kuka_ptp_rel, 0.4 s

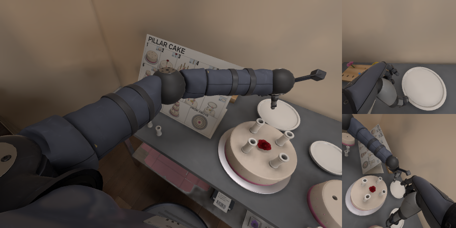R joints 125 76 -100 121 102 -69 14, 445 -261 337, 0 1 -100, 83 56 1, 72, tips 15 -12 123, 15 106 124, 6 44 75, -10 40 66, -21 39 60. L joints 76 -7 -84 57 37 -65 100, 676 -150 121, 14 -38 -91, -94 -34 0, 43, tips 15 -7 124, 15 -86 125, 6 -44 74, -10 -40 66, -21 -39 59. Torso joints 613. Base. Head 25 53. Camera 118 32 586, 55 26 -80, 42 -91 0

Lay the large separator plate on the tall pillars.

R: PTP_REL {A1 -0.02, A2 0.08, A3 0.03, A4 0.04, A5 0.00, A6 -0.07, A7 -0.04}
R: GRIP(71.9)
L: PTP_REL {A1 -0.09, A2 -0.34, A3 0.02, A4 -0.37, A5 -0.09, A6 0.07, A7 0.03}
SET_base({forward 0.0, left 0.0, turn_left 1.80})
